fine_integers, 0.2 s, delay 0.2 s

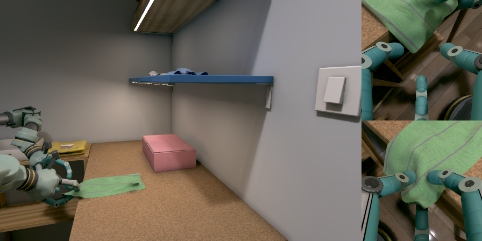R 552 -44 21, 58 58 -57, 41 -82 -41, 18, tips 0 -18 146, 15 9 145, -14 9 145. L 494 69 9, 58 -59 -57, -42 -81 41, 55, tips 0 36 147, 31 -18 147, -31 -18 147. Base. Camera 681 -825 385, 31 94 -17, 95 -31 1
55248,-4358,2114,-23568,-3080,-9867,1838,0,-1750,14568,1496,885,14536,-1431,857,14533,49404,6877,919,23505,-3176,9794,5542,0,3592,14700,3082,-1756,14685,-3082,-1808,14701,0,0,0

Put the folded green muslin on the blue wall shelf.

54988,-4580,1931,-23570,-3079,-9868,492,0,-980,14335,624,362,14156,-478,343,14180,49384,6880,931,23505,-3175,9794,5567,0,3519,14696,3023,-1783,14679,-3090,-1825,14698,3,0,-2
